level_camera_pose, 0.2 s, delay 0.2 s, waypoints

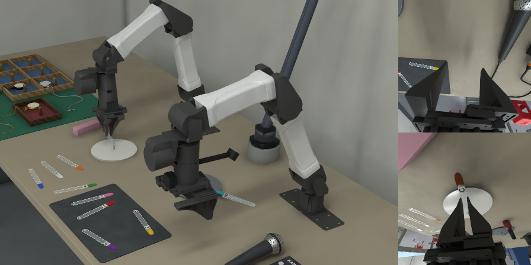R -260 944 1842, 10 97 -21, 91 0 41, 12. L 28 870 1325, 0 100 4, 45 4 -89, 75. Camera 980, 1 45 89, 100 -2 0
R435736711510597479591500541012 L507718581500600504545504411075

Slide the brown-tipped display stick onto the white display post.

R435740711508598479592500539002
